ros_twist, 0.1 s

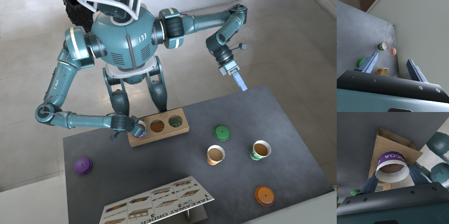R 374 -57 91, -25 32 -91, -82 -58 2, 78. L 434 399 335, 74 36 -57, 67 -33 66, 80. Base. Camera 873 -52 1080, -47 14 -87, 29 96 0

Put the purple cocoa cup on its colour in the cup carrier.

right_twist: {linear: {x: 0.000, y: 0.002, z: -0.006}, angular: {x: 0.00, y: 0.00, z: 0.00}}
right_gripper: {position: 0.077}
left_twist: {linear: {x: 0.000, y: 0.000, z: 0.000}, angular: {x: 0.00, y: 0.00, z: 0.00}}
left_gripper: {position: 0.080}
cmd_vel: {linear: {x: 0.000, y: 0.000}, angular: {z: 0.00}}
